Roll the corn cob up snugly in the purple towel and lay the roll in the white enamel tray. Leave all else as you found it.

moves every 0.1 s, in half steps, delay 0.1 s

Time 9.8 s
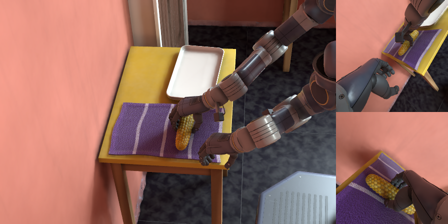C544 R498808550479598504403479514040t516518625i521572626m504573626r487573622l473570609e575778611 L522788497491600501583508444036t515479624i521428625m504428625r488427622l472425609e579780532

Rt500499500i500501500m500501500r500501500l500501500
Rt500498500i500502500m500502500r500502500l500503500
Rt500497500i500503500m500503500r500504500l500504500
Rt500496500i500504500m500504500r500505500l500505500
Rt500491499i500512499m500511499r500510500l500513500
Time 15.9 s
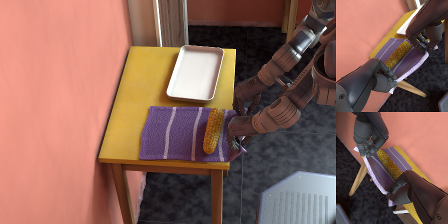C544 R548806562491600498402491481001t515536625i521551626m504553626r487547622l473549610e613781635 L539801526492600504587508452000t515463625i520448626m503451626r488454622l472451609e616737562

R465452502 L470468503
R465458502 L482482501
R470468503 L494494500
R482484503
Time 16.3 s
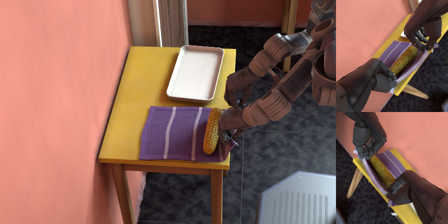C544 R541797563492600498402492481001t515536625i521551626m504553626r487547622l473549610e612787624 L534796527493600504587508452000t515463625i520448626m503451626r488454622l472451609e610735564

hold
R500498500
hold
hold
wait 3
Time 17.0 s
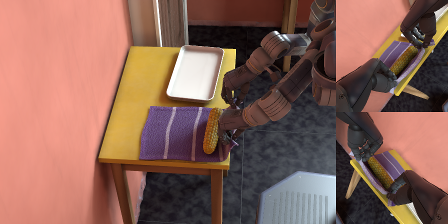C544 R539796563491600498402491481001t515536625i521551626m504553626r487547622l473549610e612788620 L534796527492600504587508452000t515463625i520448626m503451626r488454622l472451609e609736564

R503498497
hold
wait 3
R485498500 L484496503
R470496503 L466494504
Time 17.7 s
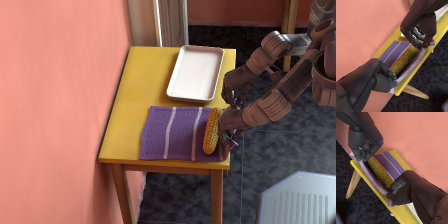C544 R540795563491600498402491481001t515536625i521551626m504553626r487547622l473549610e612788620 L534796527492600504587508452000t515463625i520448626m503451626r488454622l472451609e609736564

R456496507 L452494506
R448496507 L444496508e447502505
R448502507 L444502508e449504503
R452508506 L448508507e454508499
